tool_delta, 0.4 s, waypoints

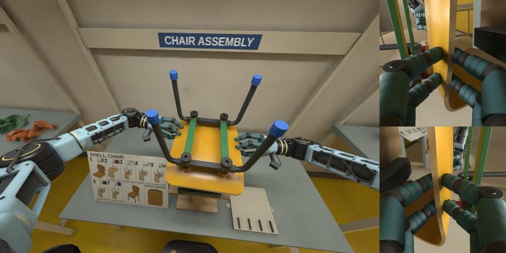R 193 400 313, -99 7 15, -8 -100 -4, 0, tips 19 -11 131, 19 5 129, -19 6 130, -19 -10 130. L -45 398 383, 96 17 -20, -14 98 12, 1, tips 18 11 130, 19 -6 130, -19 -7 130, -19 11 130. Base. Camera 1502, 0 69 72, 100 0 0

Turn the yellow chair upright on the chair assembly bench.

R497499496500500501500t500528483i500468475m500464472r500537472 L497500502499501499499t500473483i500529480m500534477r500459463 B548466409
